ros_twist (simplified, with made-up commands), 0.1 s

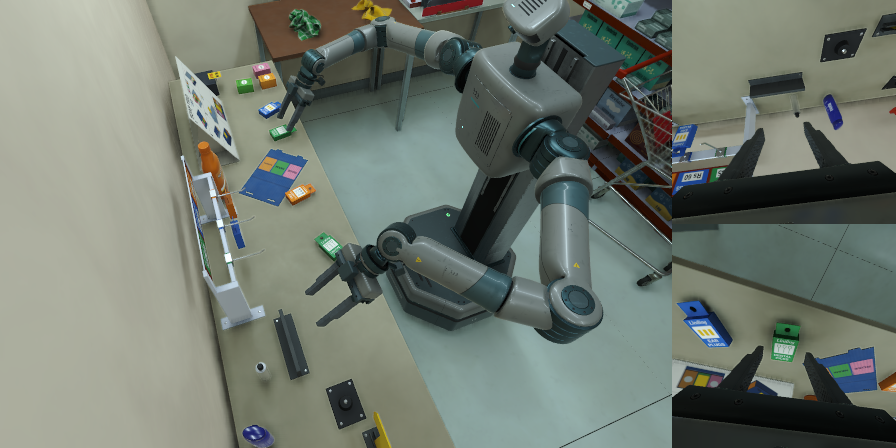R 612 -525 56, 54 9 -84, -16 99 0, 76. L 755 340 227, 71 1 -71, -1 100 0, 72. Base. Camera 839 711 1093, -19 -55 -81, -94 34 0

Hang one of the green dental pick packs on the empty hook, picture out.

right_twist: {linear: {x: 0.022, y: 0.004, z: -0.072}, angular: {x: 0.00, y: 0.00, z: 0.00}}
right_gripper: {position: 0.076}
left_twist: {linear: {x: 0.000, y: 0.000, z: 0.000}, angular: {x: 0.00, y: 0.00, z: 0.00}}
left_gripper: {position: 0.072}
cmd_vel: {linear: {x: 0.000, y: 0.000}, angular: {z: 0.00}}
